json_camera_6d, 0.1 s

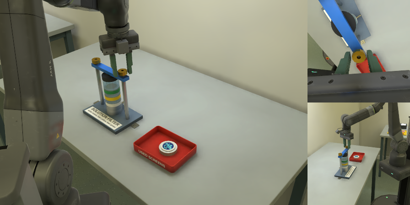R -99 -99 1013, 4 84 55, 93 -23 28, 36. Camera 668, -4 -84 -55
{"arm": {"position": [-0.099, -0.099, 1.013], "rotation": [-0.358, -0.498, 0.790, 0.933, -0.230, 0.278], "gripper": 0.036}}

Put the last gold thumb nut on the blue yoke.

{"arm": {"position": [-0.099, -0.099, 1.014], "rotation": [-0.376, -0.492, 0.785, 0.925, -0.240, 0.293], "gripper": 0.040}}
